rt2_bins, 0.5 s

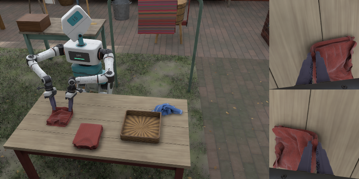R 569 -71 829, 24 18 -95, -95 -13 -27, 11. L 551 68 829, 28 -12 -95, 96 12 26, 8. Base. Camera 1780 1004 2106, -76 -23 -60, -27 96 -3

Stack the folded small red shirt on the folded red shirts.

0 156 131 171 128 98 134 245 156 132 171 132 100 128 241 128 128 128
